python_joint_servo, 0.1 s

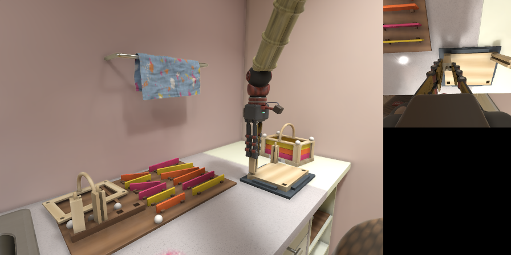R joints 32 24 27 85 1 45 -38, 552 -317 122, 0 1 -100, 10 -100 -1, 23. Torso joints 329. Base. Camera 115 313 351, 78 -60 -18, -61 -79 -1
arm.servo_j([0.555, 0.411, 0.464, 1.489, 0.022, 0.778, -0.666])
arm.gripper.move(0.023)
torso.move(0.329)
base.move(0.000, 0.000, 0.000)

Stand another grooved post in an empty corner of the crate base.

arm.servo_j([0.557, 0.408, 0.468, 1.494, 0.029, 0.767, -0.673])
arm.gripper.move(0.038)
